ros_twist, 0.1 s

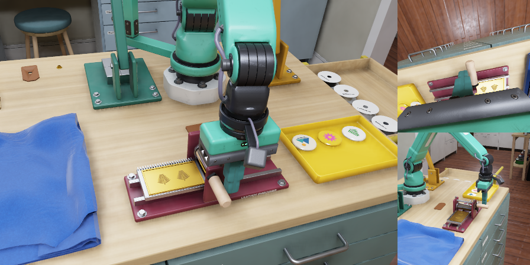R 398 275 110, 0 0 -100, 73 -69 0, 0. Camera 820 401 549, -72 -33 -61, -46 89 6

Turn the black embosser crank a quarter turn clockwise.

twist: {linear: {x: 0.043, y: -0.044, z: -0.055}, angular: {x: 0.00, y: 0.00, z: 0.00}}
gripper: {position: 0.000}
